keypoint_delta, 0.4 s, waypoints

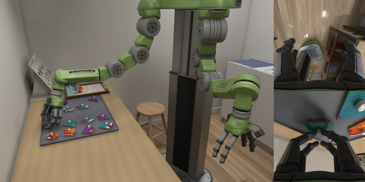R -469 564 978, -20 87 -45, 91 0 -41, 9, tips 18 -13 146, 18 12 146, -18 10 146, -18 -8 145. L 355 504 654, 0 100 0, -91 0 -41, 126, tips 18 74 147, 18 -74 147, -18 -74 147, -18 74 147. Base. Camera 601, 0 37 93, 100 1 0

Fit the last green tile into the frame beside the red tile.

R501490500507500496491500503t500506499i500493498m500495499r500505499 L500500500 B500500500
